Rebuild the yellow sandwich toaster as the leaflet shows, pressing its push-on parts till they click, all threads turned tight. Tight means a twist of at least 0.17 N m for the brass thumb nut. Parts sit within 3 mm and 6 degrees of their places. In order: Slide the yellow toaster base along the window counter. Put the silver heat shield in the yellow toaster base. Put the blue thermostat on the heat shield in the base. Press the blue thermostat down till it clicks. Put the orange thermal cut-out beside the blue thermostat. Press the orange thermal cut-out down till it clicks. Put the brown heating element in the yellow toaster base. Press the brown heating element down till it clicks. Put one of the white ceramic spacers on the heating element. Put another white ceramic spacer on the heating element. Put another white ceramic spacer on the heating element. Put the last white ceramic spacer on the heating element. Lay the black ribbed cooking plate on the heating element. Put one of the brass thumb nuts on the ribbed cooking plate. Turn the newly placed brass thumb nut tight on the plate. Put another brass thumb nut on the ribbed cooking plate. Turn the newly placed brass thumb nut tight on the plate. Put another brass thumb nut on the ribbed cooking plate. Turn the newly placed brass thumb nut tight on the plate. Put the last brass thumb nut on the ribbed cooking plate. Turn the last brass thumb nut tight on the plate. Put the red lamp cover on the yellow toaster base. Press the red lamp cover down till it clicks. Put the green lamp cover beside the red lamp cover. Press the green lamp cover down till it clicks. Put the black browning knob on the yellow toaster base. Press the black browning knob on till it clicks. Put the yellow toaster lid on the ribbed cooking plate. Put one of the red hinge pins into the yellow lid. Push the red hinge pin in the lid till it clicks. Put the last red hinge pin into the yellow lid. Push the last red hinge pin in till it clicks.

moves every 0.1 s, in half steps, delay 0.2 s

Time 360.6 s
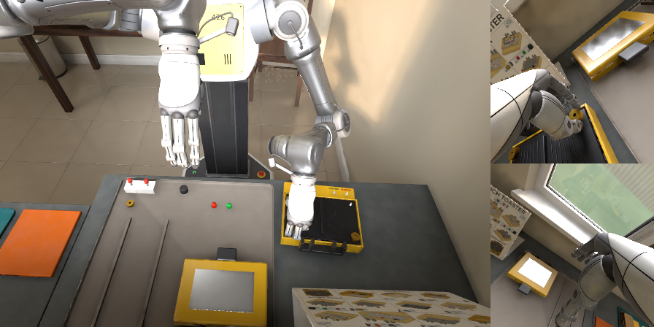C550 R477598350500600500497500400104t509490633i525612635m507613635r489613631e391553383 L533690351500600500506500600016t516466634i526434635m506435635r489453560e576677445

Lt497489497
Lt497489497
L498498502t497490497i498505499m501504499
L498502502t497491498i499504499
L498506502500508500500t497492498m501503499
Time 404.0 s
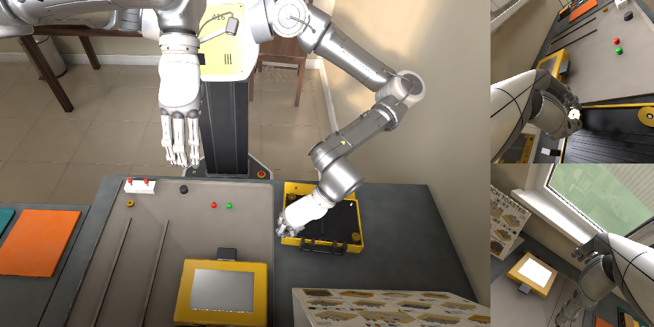C550 R477598350500600500497500400104t509490633i525612635m507613635r489613631e391553383 L533693351500600500591500541013t516465634i528437635m506435635r489453560e610630428

L498498502500526500500t505463482m500517492
L498498500500528500500t505463482
L498498502500530500500t505463483
L498498502500530500500t505463483i494521491
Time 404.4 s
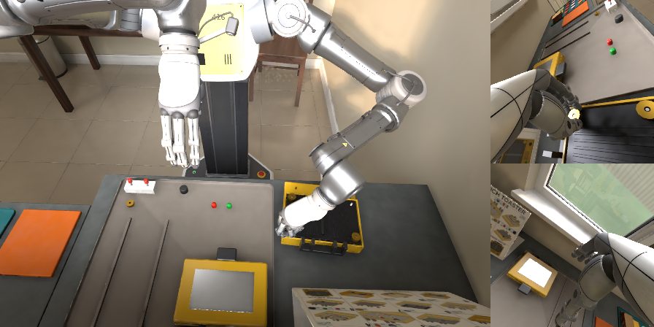C550 R477598350500600500497500400104t509490633i525612635m507613635r489613631e391553383 L533693351500600500596500529013t516465634i528437635m505435635r489453560e609629425

L496498499500522500500t505463483
L498498500500512500500t505463482
Lt505463482i493517492m501518490
Lt505463482m501519490
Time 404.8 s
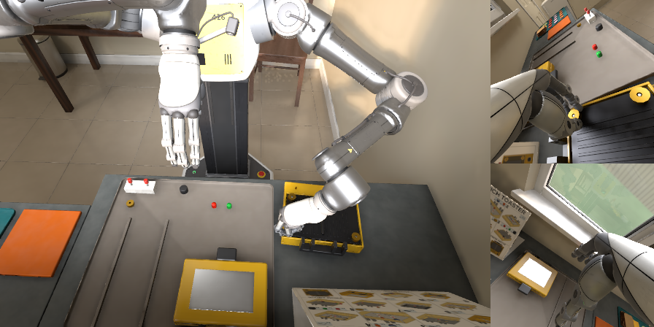C550 R477598350500600500497500400104t509490633i525612635m507613635r489613631e391553383 L533693351500600500599500514012t516465634i529440635m505434635r489453560e608628422

Lt505463483
L496496497498506500500t505464483
L496496497498516500500t505463483
L496498497500524498500t505463483
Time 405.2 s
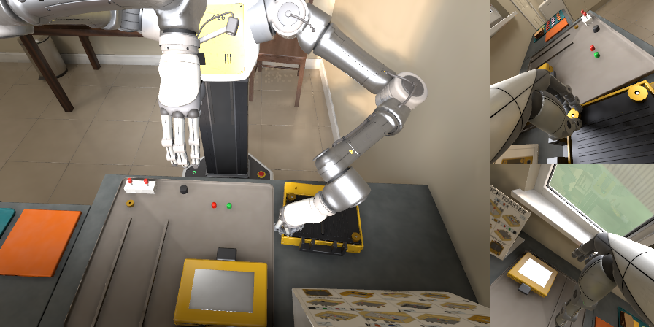C550 R477598350500600500497500400104t509490633i525612635m507613635r489613631e391553383 L533693352500600500599500511011t516464634i528441635m507433635r489453560e608628422

L497498495500528498500t505463482
L497496495500522500500t505463482
Lt505463482i494515493
Lt505463483
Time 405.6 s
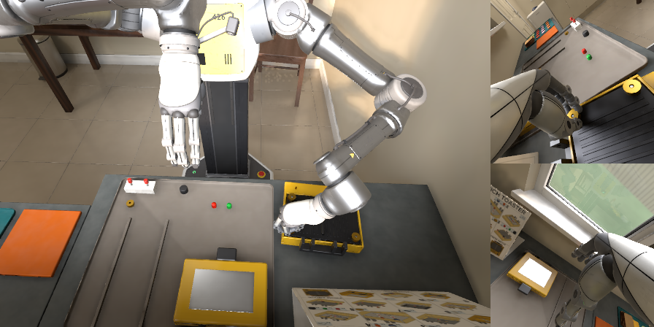C550 R477598350500600500497500400104t509490633i525612635m507613635r489613631e391553383 L534693352500600500600500495011t516464634i528441634m507433635r489453560e606628418

L496496497498502500500t505463483m499521490
Lt505464483
Lt502480493i499508497m500511495
Lt500499500i501500500m500501500
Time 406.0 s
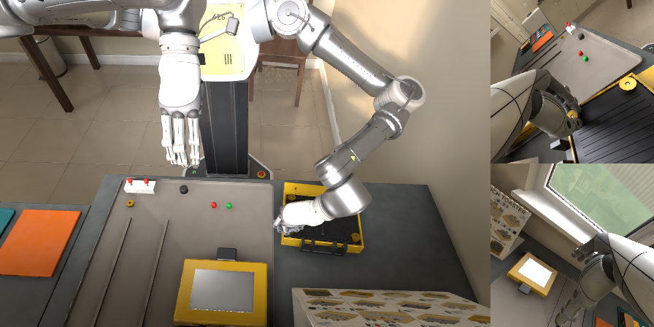C550 R477598350500600500497500400104t509490633i525612635m507613635r489613631e391553383 L533693352500600500600500493012t516464634i525440634m507432635r489453560e606628418

Lt500501500i500499500m500499500
hold
Lt500499499i499499499m500499499
Lt500499500i499499500m500499500
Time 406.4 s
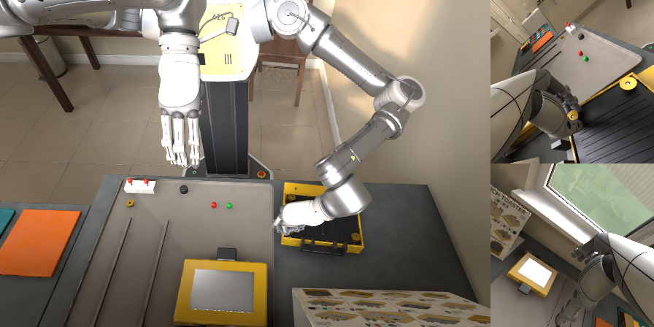C550 R477598350500600500497500400104t509490633i525612635m507613635r489613631e391553383 L533692351500600500600500492017t516467634i526438635m507431636r489453560e606628418

Lt500503499i499495500m500495500
Lt499505499i500490500m500493500r500502505
L498498500t499505500i500489500m500495500r500503507
Lt500503500m500499500r500503507
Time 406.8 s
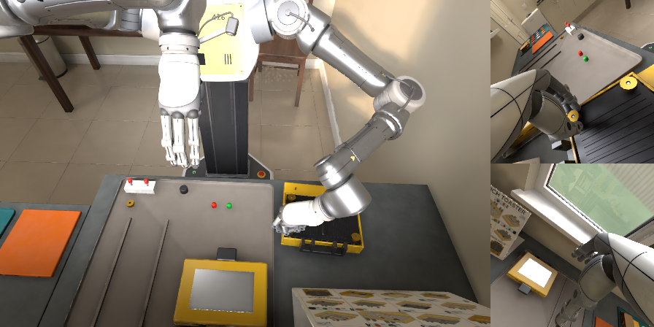C550 R477598350500600500497500400104t509490633i525612635m507613635r489613631e391553383 L533692351500600500600500492022t515469634i525434635m507428635r489453560e605628418

Lt500500501i500498501m500502500r500501506
Li500501500
Li500502500r500500503
Lm500501500
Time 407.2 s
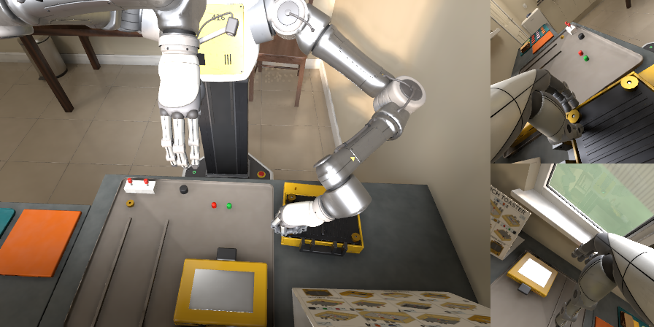C550 R477598350500600500497500400104t509490633i525612635m507613635r489613631e391553383 L533692351500600500600500492031t515473634i526425635m507426635r489457569e605628418

hold
L498494500500480500500
L498488500500444498500
L500492500500420498500
L498500502500412500500
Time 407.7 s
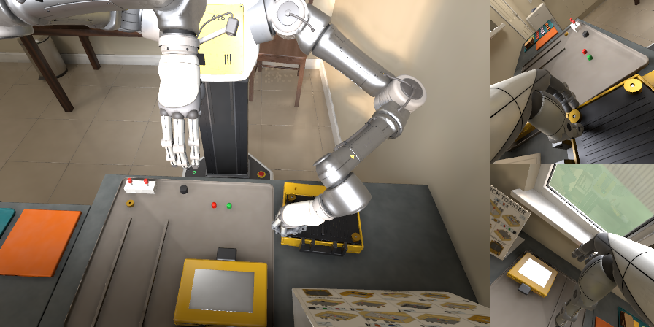C550 R477599349500600500497500400104t509490633i525612635m507613635r489613631e391553383 L533692350501600500599499511029t515472634i526427635m507427635r489457571e608628421

L495504503498430502500
L495504503498466502500
Lt501496500i500503500m500503500
L498500500498498500500t501495500i500504500m500505500
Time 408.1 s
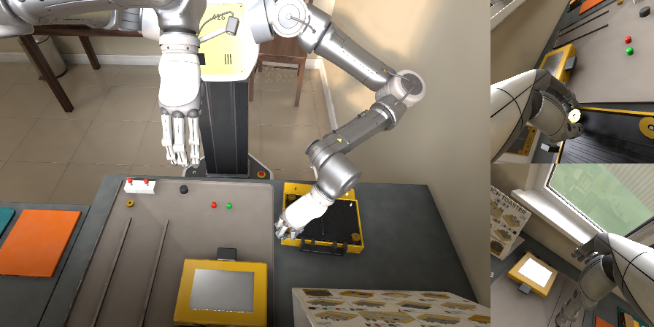C550 R477598350500600500497500400104t509490633i525612635m507613635r489613631e391553383 L533692351500600501584499554029t515472634i526427635m507427635r489457571e611630429

Lt501495500i500504500m500505500
Lt501495500i500504500m500505500
Lt500500499i500504500m500505500
Lt500501500i500505500m500505500
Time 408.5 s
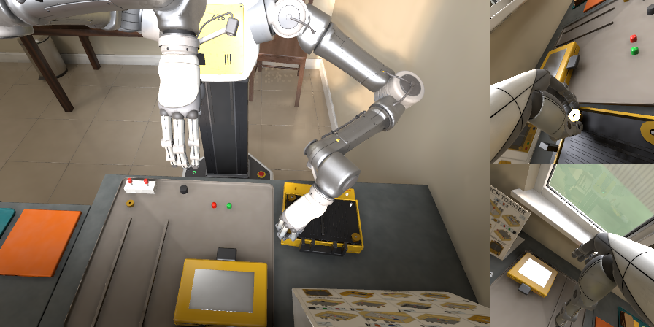C550 R477598350500600500497500400104t509490633i525612635m507613635r489613631e391553383 L533692350500600500583500556021t515468635i526431635m507432635r489457571e611632430

Lt501491498i499503499m500503499
Lt503475492i498509496m500508495r500500497
Lt505462484i497515494m499514492
Lt505461482i497518493m499517491r500500497
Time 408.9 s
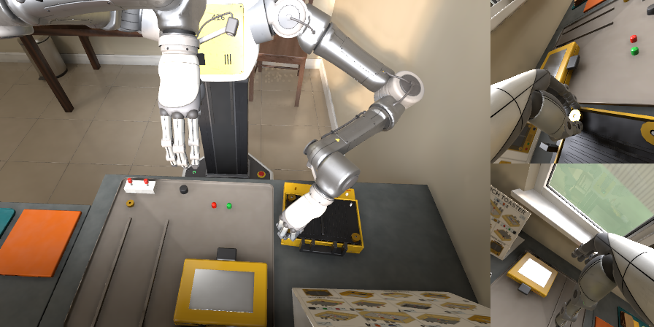C550 R477598350500600500497500400104t509490633i525612635m507613635r489613631e391553383 L533693350500600500583500556016t516467634i525433635m507435635r489457571e611632430

L497498504500506500500t504462483r500500497
L496496501500518500500t504463483r500500497
L496498501500526500500t504463483r500500497
L498498502500528500500t504463482r500500497
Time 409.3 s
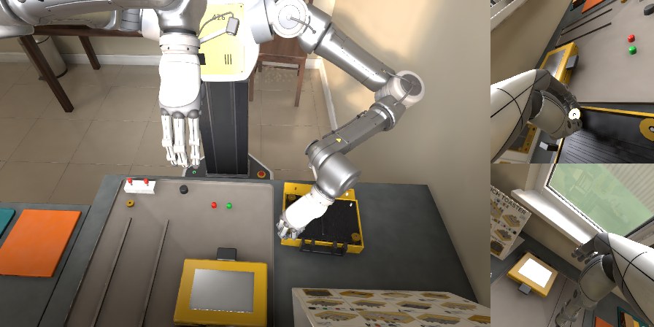C550 R477598350500600500497500400104t509490633i525612635m507613635r489613631e391553383 L533693350500600500585500553014t516465634i525433635m506435635r489457567e611631430

L497496504500528500500t504463482r500499497
L496496501500528500500t504464483r500499497
L496496501500522500500t504464483
L495496503500512500500t504464483r500499498
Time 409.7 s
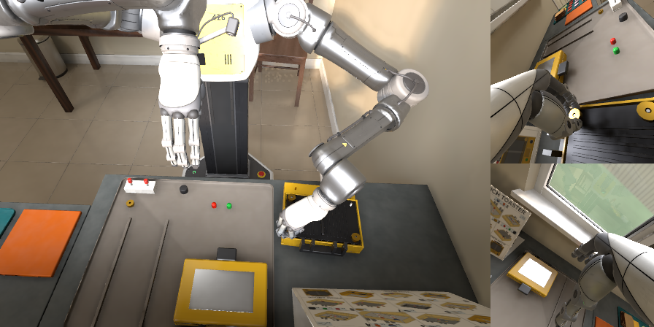C550 R477598350500600500497500400104t509490633i525612635m507613635r489613631e391553383 L534693350500600500595500532014t516464634i525433635m506436634r489456563e610627425

Lt504464483i497519493
Lt503464483r500498499
Lt503464483
L495498503500506500500t503464483
L495498503500516500500t503464483
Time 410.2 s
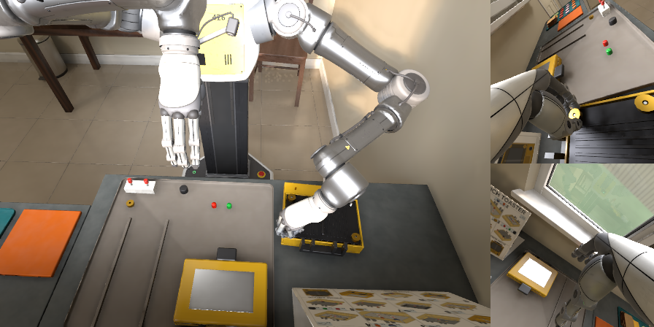C550 R477598350500600500497500400104t509490633i525612635m507613635r489613631e391553383 L534693350500600500596500528014t516464634i525433635m506436634r489454561e610627424

L495498503500522500500t503464483
L495498503500524500500t503464483
L495496503500518500500t503464483
Lt503464483
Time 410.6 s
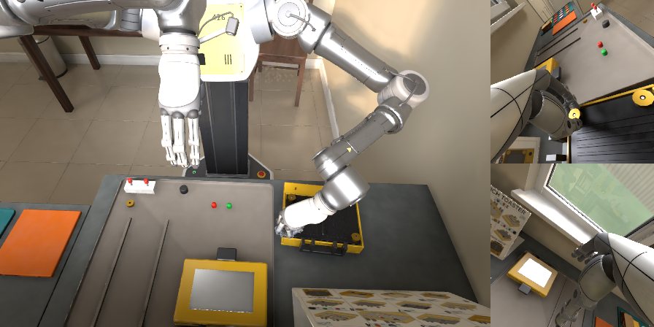C550 R477598350500600500497500400104t509490633i525612635m507613635r489613631e391553383 L534693350500600500598500519014t516464634i525433635m506436634r489453560e609627422

Lt502464483
Lt502464483m500515492
Lt502464483
L495498503500508500500t502464483
L495498503500518500500t502464483
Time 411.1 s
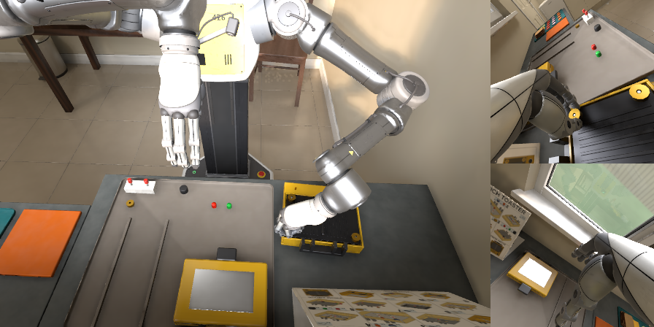C550 R477598350500600500497500400104t509490633i525612635m507613635r489613631e391553383 L534693350500600500599500512014t516464634i525433635m506436634r489453560e608627421

L495496503500522500500t502464483
L495498503500524498500t502464483
L495498503500520498500t502464483i498519492
L495496503500512500500t501464483m500515493
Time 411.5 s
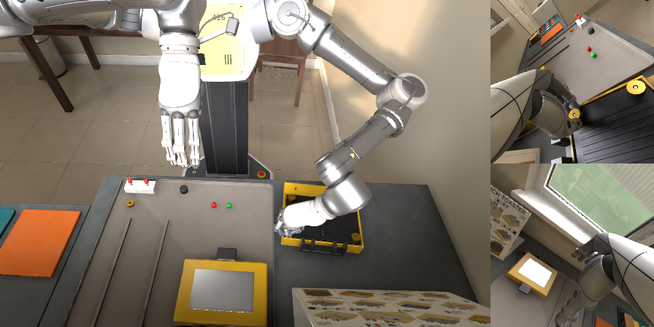C550 R477598350500600500497500400104t509490633i525612635m507613635r489613631e391553383 L534693350500600500600500501014t516464634i525433635m506436634r489453560e606627418

Lt501464483
Lt501464483i497518493
Lt501464483
Lt500481493i498509497m500508496
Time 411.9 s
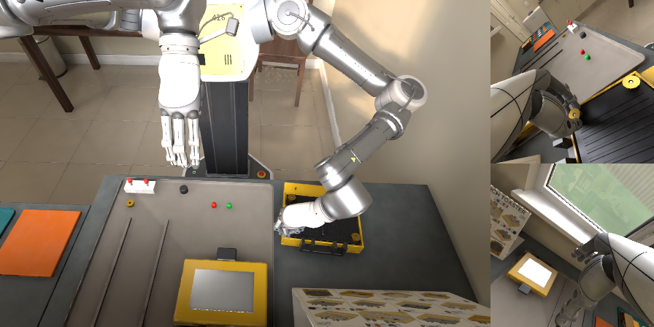C550 R477598350500600500497500400104t509490633i525612635m507613635r489613631e391553383 L534693350500600500600500494013t516464634i526434635m506436634r489453560e606627417

Lt500501500i499500500m500501500
Li499499500m500499500
Li500499500
Lt500499500i500499500m500499500
Li500498500m500499500
Lt500503499i500495500m500495500
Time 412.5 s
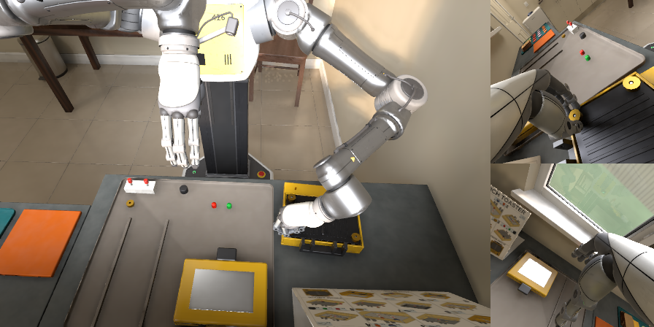C550 R477598350500600500497500400104t509490633i525612635m507613635r489613631e391553383 L533692350500600500600500493018t516468634i526433635m505434635r489453560e606627417

Lt499505499i500494500m501492500r500502505
Lt499505499i500496500m502492500r500503507
Lt500502500i500499500m501497500r500503507
Lr500501506
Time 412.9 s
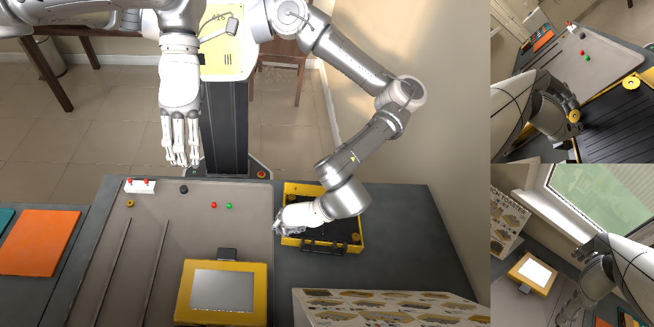C550 R477598350500600500497500400104t509490633i525612635m507613635r489613631e391553383 L533692350500600500600500493028t515471634i526427635m506428635r490455563e605627417

Lt500499501
hold
Lr500500501
hold
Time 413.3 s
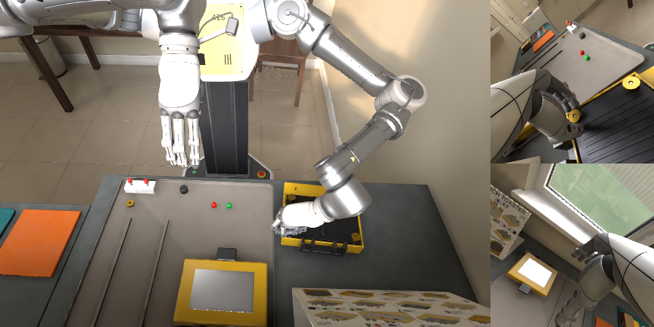C550 R477598350500600500497500400104t509490633i525612635m507613635r489613631e391553383 L533692350500600500600500493029t515472634i526427635m506427635r490457571e605627417

L497486504
L493466503
L476450509500498500500
L447442518500496500500
L423448531500496500500t500502500i499498501m500498501
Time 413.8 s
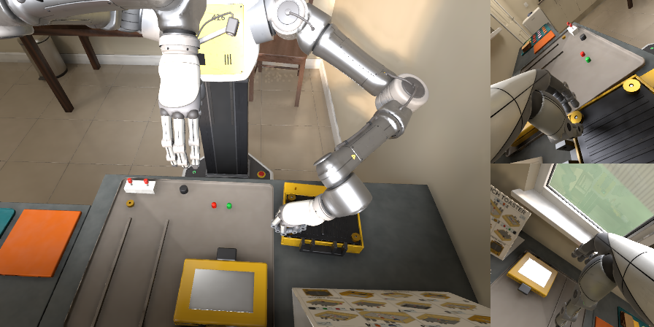C550 R477598350500600500497500400104t509490633i525612635m507613635r489613631e391553383 L533689351500600500600500493029t515472634i526427635m506427635r490457571e606625417

L412464545500496500500
L409480555500494500500
L410492559500492500500
L408496559500494502500
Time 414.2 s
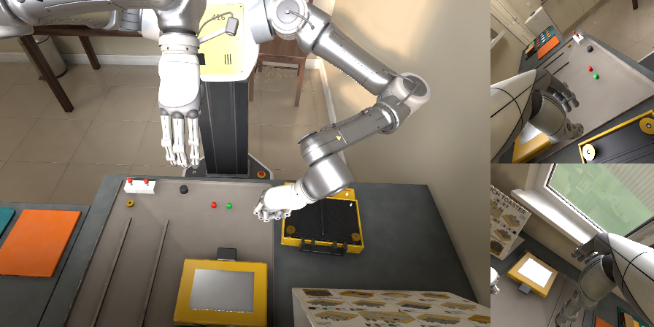C550 R477598350500600500497500400104t509490633i525612635m507613635r489613631e391553383 L516679358501600500600499497032t515473634i525425636m506425636r490457571e604625414

L404498556500494502500
L401498550500494500500
L400498544500494500500
L397500537500492502500
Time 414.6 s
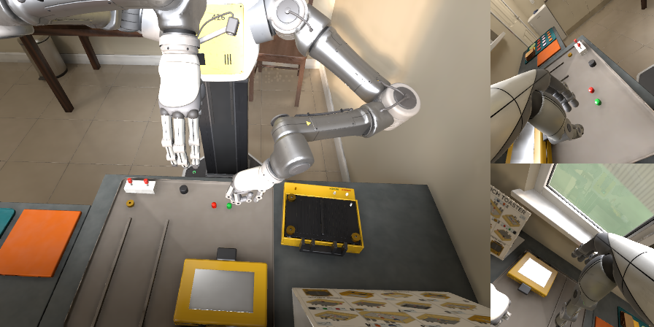C550 R477598350500600500497500400104t509490633i525612635m507613635r489613631e391553383 L499679369501600500600499501033t515474634i525425636m506425636r490457571e599631411

L396500533500492502500
L395498526500494500500
L394498518498494500500
L393498512498494502500
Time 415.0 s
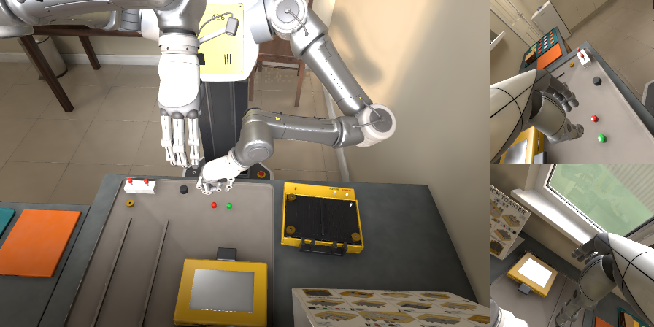C550 R477598350500600500497500400104t509490633i525612635m507613635r489613631e391553383 L475679378501600500600499507033t515474634i525425636m506425636r490457571e579644401

L392498508500494502500
L392498504500494500500
L393498498498494500500
L394500494498496502500
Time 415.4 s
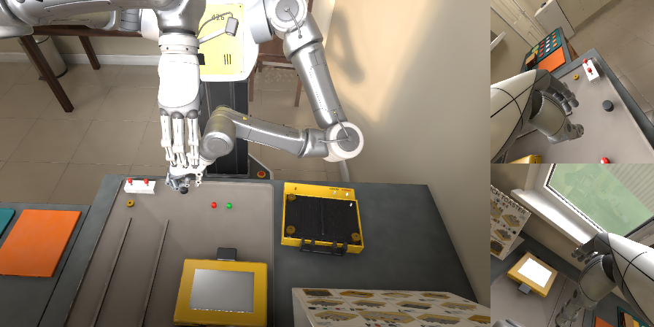C550 R477598350500600500497500400104t509490633i525612635m507613635r489613631e391553383 L451679380501600501599499512033t515474634i525425636m506425636r490457571e557650393

L394500492498496502500
L394508492498494502500
L398518493500494502500
L403532497500494502500
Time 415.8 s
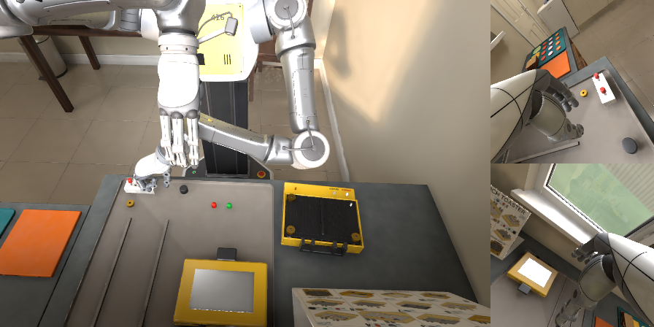C550 R477598350500600500497500400104t509490633i525612635m507613635r489613631e391553383 L428679378501600500599499516033t515474634i525425636m506425636r490457571e534651389

L413550503498494502500
L436558507
L467556507
L490540502
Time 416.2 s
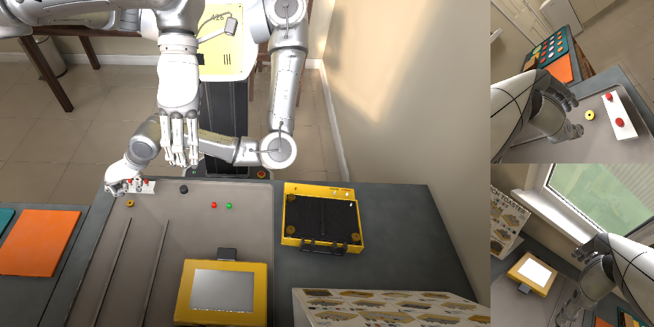C550 R476598350500600500497500400104t509490633i525612635m507613635r489613631e391553383 L408687378501600500598499520033t515474634i525425636m506425636r490457571e516654393

L500520500
hold
hold
hold
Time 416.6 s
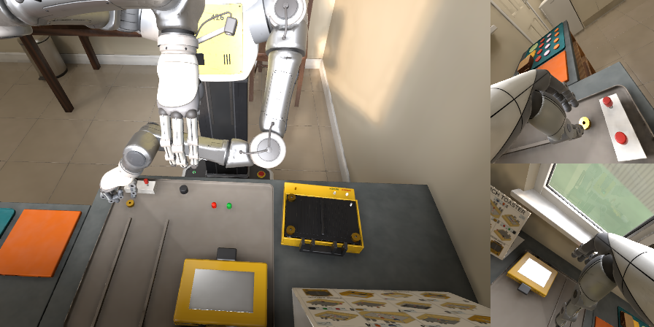C550 R477598350500600500497500400104t509490633i525612635m507613635r489613631e391553383 L405694379501600500598499520033t515474634i525425636m506425636r490457571e515656395

hold
hold
L504498501
L506498501
hold
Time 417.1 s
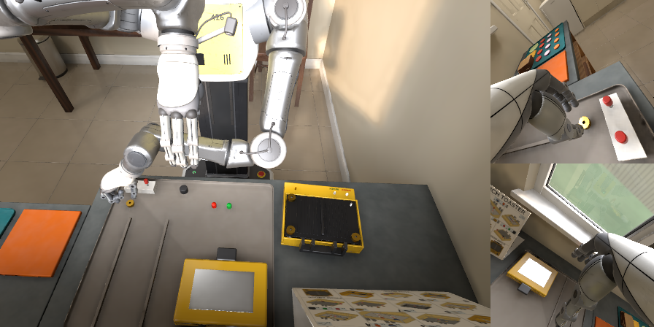C550 R476598350500600500497500400104t509490633i525612635m507613635r489613631e391553383 L405694379500600500598500520033t515474634i525425636m506425636r490457571e515656395

hold
hold
L502518502500498500500
L502538502
L502544502
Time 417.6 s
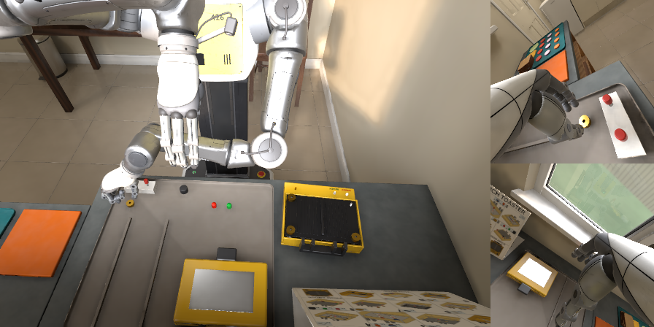C550 R476598350500600500497500400104t509490633i525612635m507613635r489613631e391553383 L405694379500600500598500520033t515474634i525425636m506425636r490457571e516656395

L502538502
L502522500
L502506500
hold
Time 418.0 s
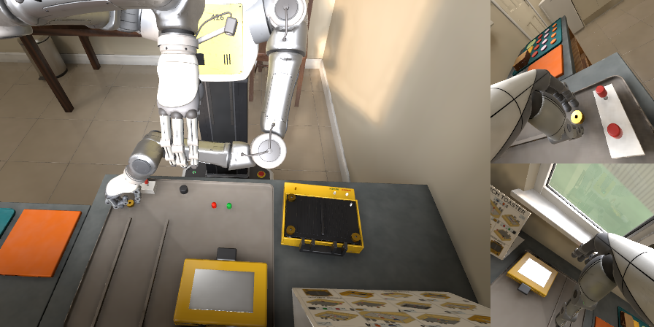C550 R476598350500600500497500400104t509490633i525612635m507613635r489613631e391553383 L406704379501600500598499521033t515474634i525425636m506425636r490457571e516660398

Lt501497500i500503500m500503500
Lt501494500i500507500m500506500
Lt501494500
Lt501495500i500507500m500506500
Lt501495500i500507500m500506500
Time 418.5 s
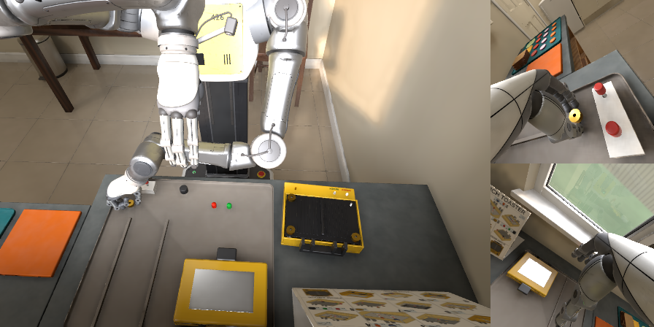C550 R476598350500600500497500400104t509490633i525612635m507613635r489613631e391553383 L406704379500600500598500521027t515471634i525428636m506427636r490457571e516660398

Lt500500499i500503500m500506500
L502500502t500498499i500504499m500501499
Lt501493498i500505498m500502498
Lt501487497i499506498m500503498r500500497
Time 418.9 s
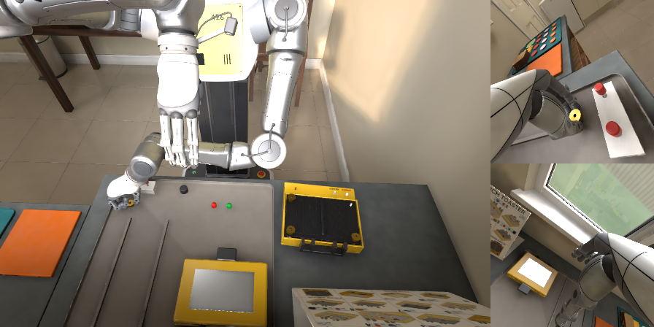C550 R476598350500600500497500400104t509490633i525612635m507613635r489613631e391553383 L406704378500600500598500521019t515469635i526433637m506434636r490457571e516660398

Lt502485496i499507498m500505498
L502496502t501486497r500500497
L502482502t501487497r500500497
L500466502t501488497i498508497r500500497
